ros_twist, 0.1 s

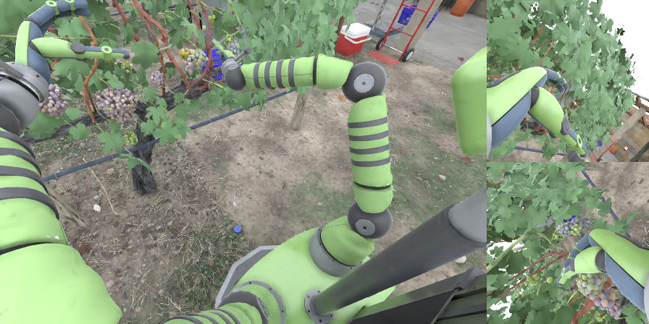R 844 -150 1060, 95 10 31, 29 -68 -67, 11, tips 17 22 147, 16 62 144, 6 34 81. L 560 250 1257, 22 -98 -2, -93 -20 -31, 118, tips 15 27 141, 23 -110 144, 6 -110 144. Camera 29 299 1438, 51 -40 -76, -56 -83 6

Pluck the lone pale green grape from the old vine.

right_twist: {linear: {x: 0.107, y: 0.014, z: 0.051}, angular: {x: 0.00, y: 0.00, z: 0.00}}
right_gripper: {position: 0.009}
right_thumb: {thumb_x: 0.000, thumb_y: 0.000, thumb_z: 0.000}
right_index: {index_x: 0.000, index_y: 0.000, index_z: 0.000}
right_middle: {middle_x: 0.000, middle_y: 0.000, middle_z: 0.000}
left_twist: {linear: {x: 0.000, y: 0.000, z: 0.000}, angular: {x: 0.00, y: 0.00, z: 0.00}}
left_gripper: {position: 0.118}
left_thumb: {thumb_x: 0.000, thumb_y: 0.000, thumb_z: 0.000}
left_index: {index_x: 0.000, index_y: 0.000, index_z: 0.000}
left_middle: {middle_x: 0.000, middle_y: 0.000, middle_z: 0.000}
